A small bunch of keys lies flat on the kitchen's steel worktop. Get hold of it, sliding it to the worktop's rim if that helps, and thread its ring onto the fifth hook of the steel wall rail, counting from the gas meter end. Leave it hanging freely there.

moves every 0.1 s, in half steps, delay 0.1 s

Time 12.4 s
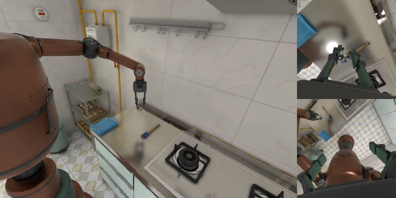C530 R464475376500600500541500409138e433452306 L495643478504600502600495504035e411547487

L525408491499426494500
L525410491499426494500
L526410491499426492500
L526410491496426491500
L527408492495426489500
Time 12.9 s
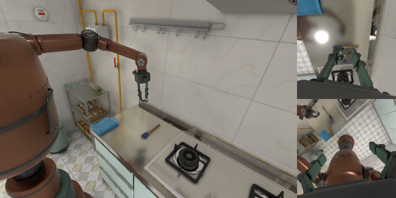C530 R464475376500600500541500409138e433452306 L500625476508600504584491554035e412536486

L528408494494426487500
L529408496494426487500
L531406495495428483500e498442490
L531406497494428481500
L531406497495430478500
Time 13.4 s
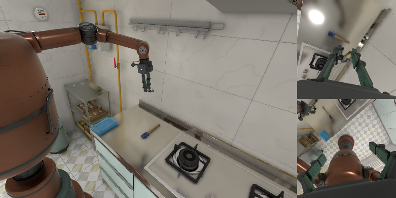C530 R464475376500600500541500409138e433452306 L506606475514599506544488589035e412525484

L532408499494430476500
L535408500494430472500
L536408502493432470500
L536408502495432467500
L537408504495434467500
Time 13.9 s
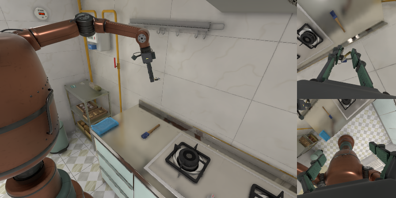C530 R464475376500600500541500409138e433452306 L513587475527595512493489599035e410514482

L537408504494434466500
L538406503495434463500
L539406505495436463500
L537408506497436462500
L538408507496436460500
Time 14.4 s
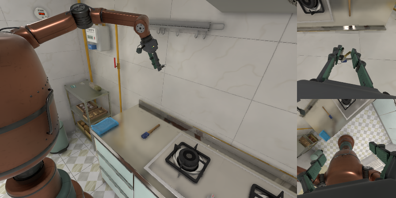C530 R464475376500600500541500409138e433452306 L521568476541588525447501585035e409503478

L537408506496436460500e513450444
L538406507496436460500
L538402507494438461500
L538400512495444463500
L535398515495452467500
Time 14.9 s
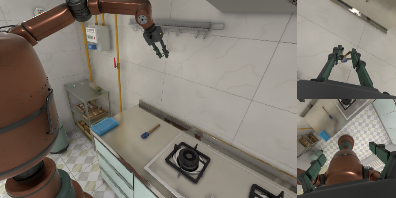C530 R464475376500600500541500409138e433452306 L529548478548576543418523552035e412494467

L530404519495462474500
L526412519497472477500
L518432516497482484500
L512452512500490489500
L506472508
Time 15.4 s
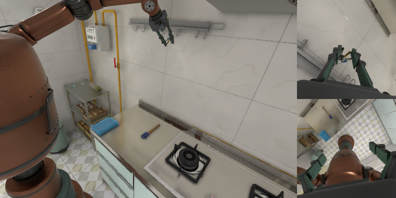C530 R464475376500600500541500409138e433452306 L536530481549569553413540528035e417492456

hold
hold
hold
hold
L505498502500498500500
L512496508
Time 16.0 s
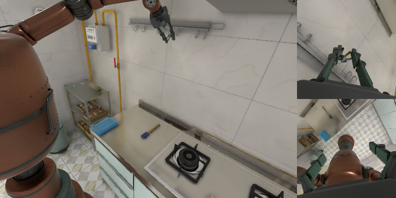C530 R464475376500600500541500409138e433452306 L536526482549568554413542526035e418492454

L524496516
L534496522500498500500
L534502529498498501500
L528502525500498500500
L518504516501500497500e539566459
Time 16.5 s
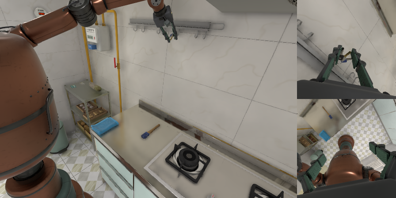C530 R464475376500600500541500409138e433452306 L541526486548569554412542525035e425501447

L510502509e519542494
L506504508e503524521
L504512514501500497500e495498524
L506518513503500497500e485470522
L508522509509498492500e469434524
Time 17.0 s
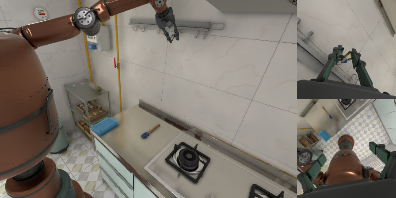C530 R464475376500600500541500409138e433452306 L544527488549568555413542525035e430510443

L509520505516500486500e460416524
L508516508525500478500e460416518
L508524514528500475500e467440510
L513526514529502472500e480462500
L515524515530502474500e494482492
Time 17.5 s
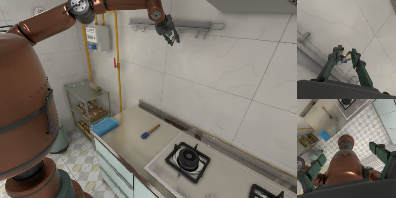C530 R464475376500600500541500409138e433452306 L546531490555555563418548530035e423496447

L514520511523502479500e501496488
L510510507517500484500e504502489
L503504503510500489500e504504494
hold
hold
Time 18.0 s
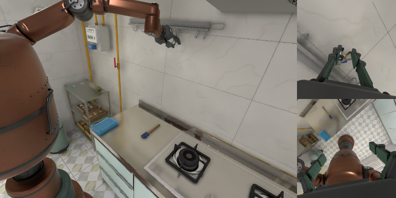C530 R464475376500600500541500409138e433452306 L549535493562536570425554539035e422494445

hold
hold
hold
hold
L500500500500500500527
hold
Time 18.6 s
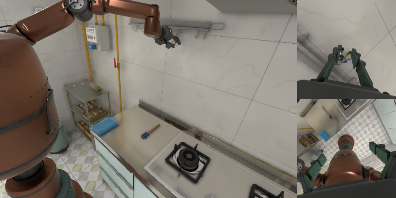C530 R464475376500600500541500409138e433452306 L549535493563534570426555539035e422494445

hold
hold
hold
hold
hold
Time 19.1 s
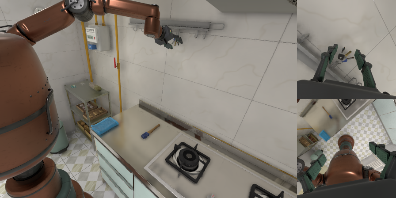C530 R464475376500600500541500409138e433452306 L549536493563534570426555539062e422495445

hold
L498498501500500500503
L497498497
L490496491499500503509
L480494480495500504500e486478508
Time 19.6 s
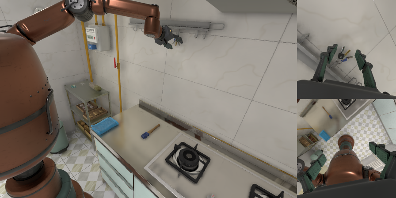C530 R464475376500600500541500409138e433452306 L549535493563534570426555539066e422494445

L468490466494500507516e477468517
L454486450491500508500e468458523
L442482438487500510517e462452528
L440480432487500510500e461454526
L444482437488500512504
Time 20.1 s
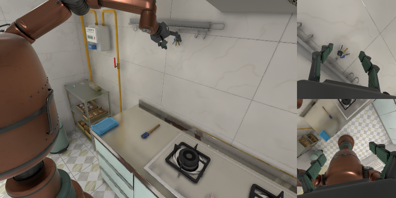C530 R464475376500600500541500409138e433452306 L541533484561542568423553536093e417487448

L454484450491500508500
L468490466492498508500
L480494478
hold
hold
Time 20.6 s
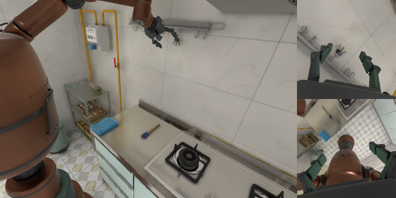C530 R464475376500600500541500409138e433452306 L533531475558548566420551533096e412481450

hold
L500500500
hold
hold
hold
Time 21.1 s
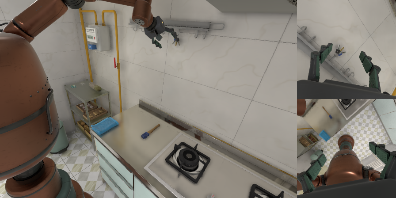C530 R464475376500600500541500409138e433452306 L533531475558549566420551533096e412481450

hold
hold
hold
hold
hold
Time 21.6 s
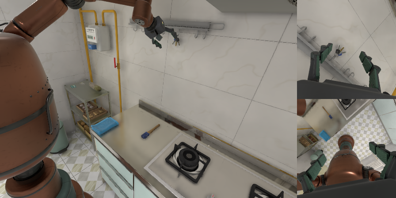C530 R464475376500600500541500409138e433452306 L533531475558549566420551533096e412481450

done
